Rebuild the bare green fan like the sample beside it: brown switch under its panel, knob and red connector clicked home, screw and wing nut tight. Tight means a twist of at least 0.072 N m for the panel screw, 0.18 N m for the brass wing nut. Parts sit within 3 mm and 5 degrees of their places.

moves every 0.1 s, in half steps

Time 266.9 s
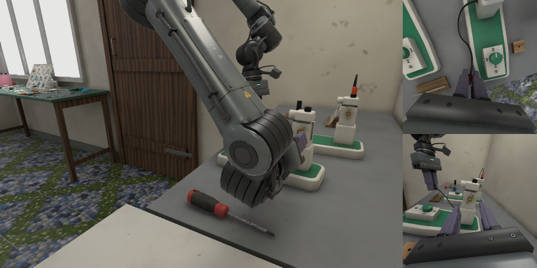C519 R551548374561499580574464443044e483476354 L545553432512597478413500451012e564469518

L517444464472522487500
L516448462471522490500
L516452462471522490500
L516456462470522491500
L516458462470522491500
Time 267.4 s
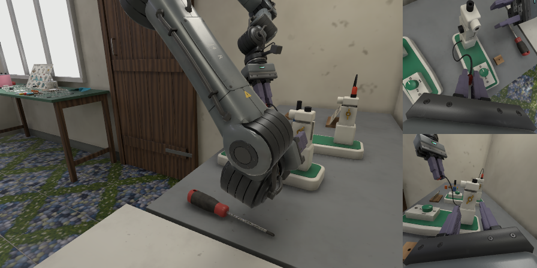C519 R551548374561499580574464443044e483476354 L549539422515586451404500471012e567461528

L515458460468522492500
L515462460467518493500
L516464462467512493500
L517466461465508495500
L519468459464502493500
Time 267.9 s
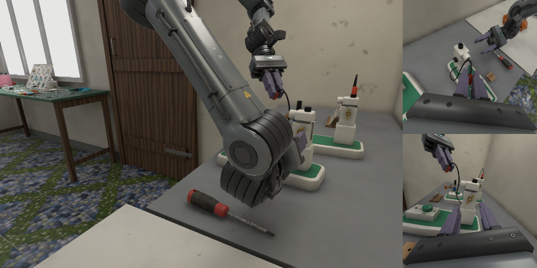C519 R551548374561499580574464443044e483476354 L553529411511566426401500485012e566458534

L519472459464496493500
L519476462464492493500
L520480464464488493500
L520486467464486493500
L520490467467486493500
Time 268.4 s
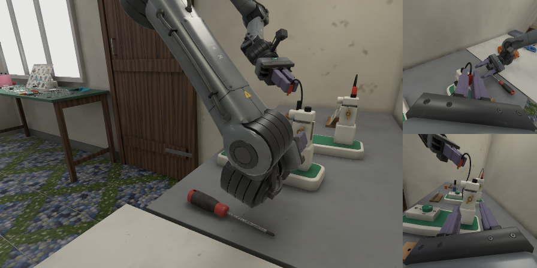C519 R551548374561499580574464443044e483476354 L559522401521536409403501477012e560467532

L520498467468484492500
L521504468467484490500
L518510471467486490500
L517512474473488491500
L514510482479490493500
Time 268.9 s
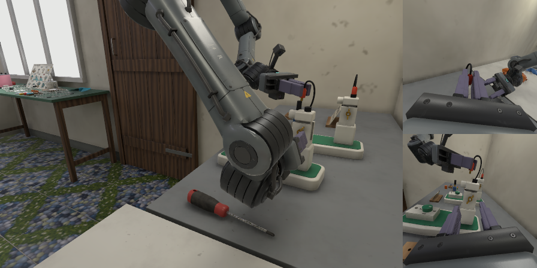C519 R551548374561499580574464443044e483476354 L564524392535506407406500465012e550480521

L507506489486492496500
hold
L500500497
hold
hold
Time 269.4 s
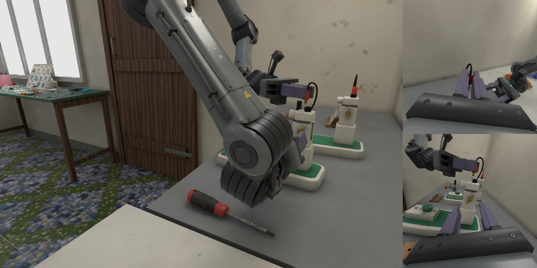C519 R551548374561499580574464443044e483476354 L565524391539500408408500461012e547483517

L505504493499500498500
L508508488
L505506491499502498500
hold
L500500500
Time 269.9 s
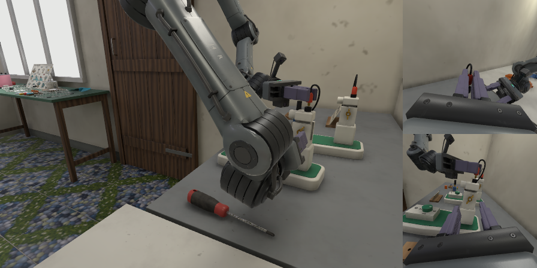C519 R551548374561499580574464443044e483476354 L567526389538499407407501462012e546484515

hold
hold
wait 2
L497502500500498500500
L497506500
L499508498
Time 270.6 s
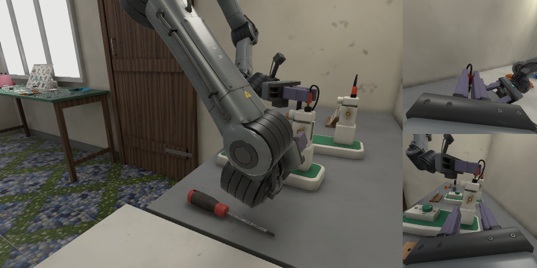C519 R551548374561499580574464443044e483476354 L566526389539499408408501461012e546484515

L501510502
L501512502
L500514500
L498516501503500500500
L498498501503500500500
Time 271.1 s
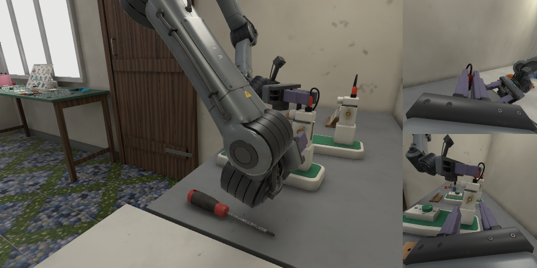C519 R551548374561499580574464443044e483476354 L567528389539498408408501461012e545485514

hold
hold
hold
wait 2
L502500499
L502502499
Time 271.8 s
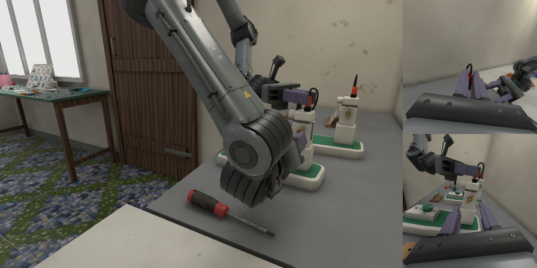C519 R551548374561499580574464443044e483476354 L566528389539499408408501461012e545485514

L500506500500500500500
L498510501
L498514501
L498518501
L498520501
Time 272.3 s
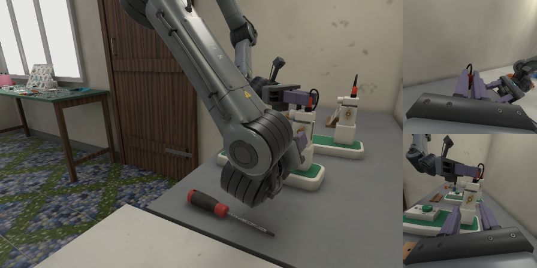C519 R551548374561499580574464443044e483476354 L566528389539498408408501461012e544485513

L498520501
L498522501
hold
hold
R495496494 L498516501
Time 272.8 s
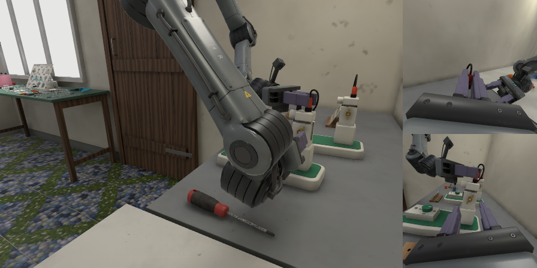C519 R551548374561499580574464443044e483476354 L567529389539497408408501461012e544486513

R489490486 L498510501
R481484476 L498504501
R476478470 L500498500504500502513
R476478470 L500496500
R480482475
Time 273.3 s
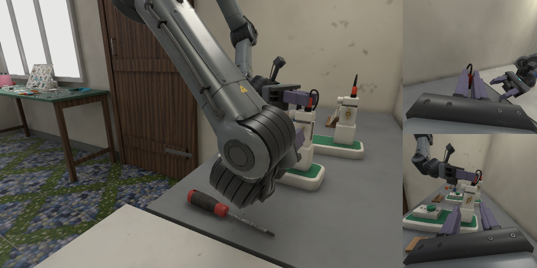C519 R547544368561499579574464443044e481475348 L566528389539500408408501461016e545485514

R486488483
R493492491
R495496497
hold
hold
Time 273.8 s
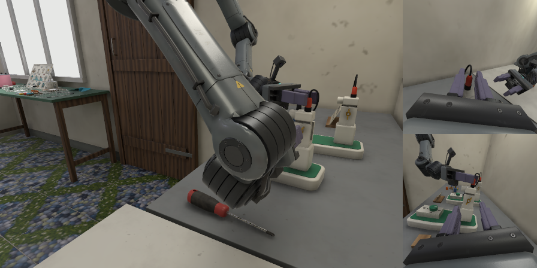C519 R544542365561499580574464443044e479474346 L566528389539500408408501461025e545485514

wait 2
L500500503
L496498511
L490494523
L484490541
L480488552
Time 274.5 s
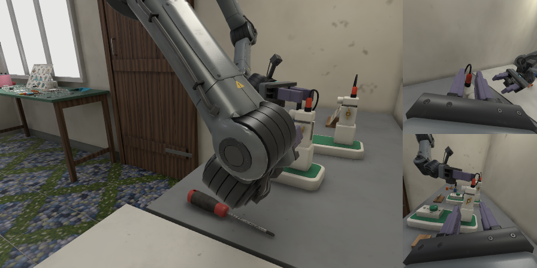C519 R544542365561499580574464443044e479474346 L564527394539500408408501461025e545483519

L480488552
L482488545
L486490531
L492494519
L496498508
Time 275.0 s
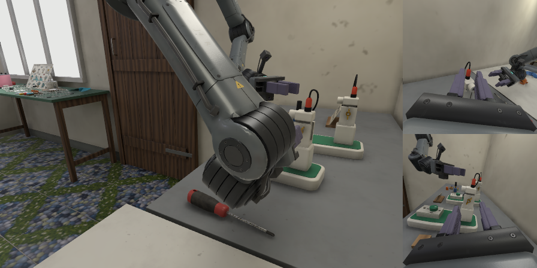C519 R544542366561499580574464443044e479474346 L560524405539500408408501461025e545480528

hold
hold
hold
hold
hold
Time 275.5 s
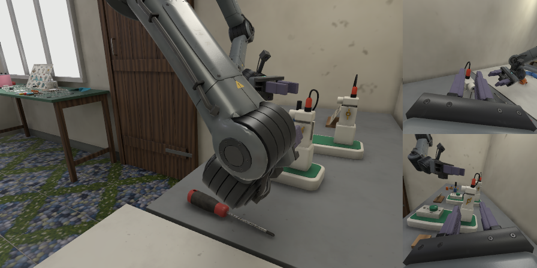C519 R544542365561499580574464443044e479474346 L560524405539500408408501461025e545480528

hold
hold
hold
hold
hold
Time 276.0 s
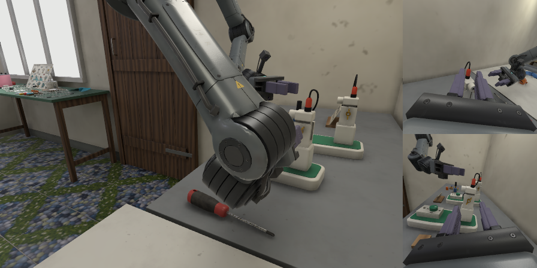C519 R544542365561499580574464443044e479474346 L560524405539500408408501461025e545480528

done
